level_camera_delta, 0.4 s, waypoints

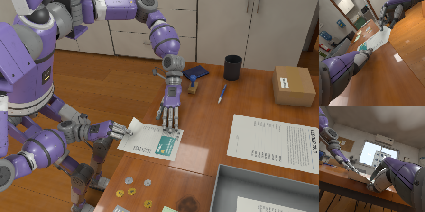R -167 701 656, 83 55 4, 54 -79 -31, 4, tips 15 33 125, 16 60 126, 6 43 75, -10 40 66. L -4 738 773, 4 100 -9, 15 8 99, 31, tips 56 -104 74, 27 -144 96, 4 -156 98, -18 -145 97. Camera 1465, -5 65 76, 100 7 0

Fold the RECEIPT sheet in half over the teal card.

R501499499500500500496t500510500i501492500m500500500r500500501 L500502501502500500495t500500500i500500501m500508508r500500500
